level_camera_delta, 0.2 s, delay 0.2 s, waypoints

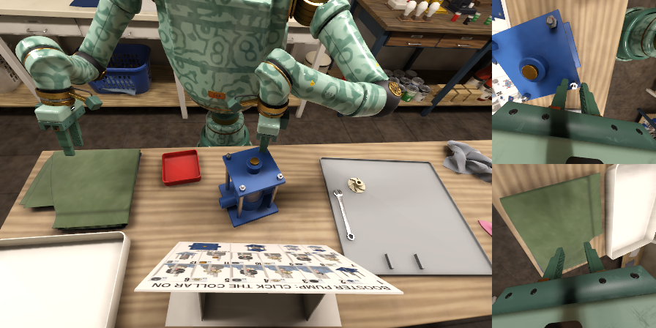R -413 489 387, -7 94 -33, 11 -33 -94, 38. L 85 461 407, 0 100 1, 14 -1 99, 24. Base. Camera 660, 6 81 59, 100 -8 0

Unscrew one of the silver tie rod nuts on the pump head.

R500500500500500500500 L500511500500499500500 B500499500
